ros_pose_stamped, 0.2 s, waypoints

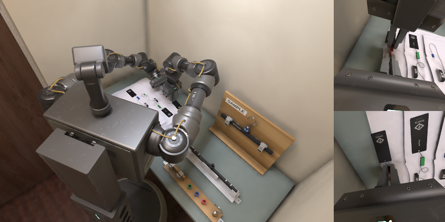R 565 -73 38, 0 1 -100, -88 47 0, 8. L 592 -30 34, -38 -75 -54, -89 46 0, 5. Base. Camera -301 -364 1005, 60 22 -77, 38 -92 3
right_pose: {position: {x: 0.5652, y: -0.0725, z: 0.0375}, orientation: {x: -0.515, y: 0.857, z: 0.003, w: 0.003}}
right_gripper: {position: 0.0078}
left_pose: {position: {x: 0.5918, y: -0.0295, z: 0.0338}, orientation: {x: 0.458, y: -0.750, z: 0.249, w: 0.407}}
left_gripper: {position: 0.0048}
base: {forward: 0.0000, left: 0.0000, turn_left: 0.000}

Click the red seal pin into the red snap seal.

right_pose: {position: {x: 0.5617, y: -0.0770, z: 0.0433}, orientation: {x: -0.521, y: 0.853, z: 0.005, w: 0.004}}
right_gripper: {position: 0.0000}
left_pose: {position: {x: 0.5856, y: -0.0315, z: 0.0334}, orientation: {x: 0.458, y: -0.748, z: 0.250, w: 0.410}}
left_gripper: {position: 0.0000}
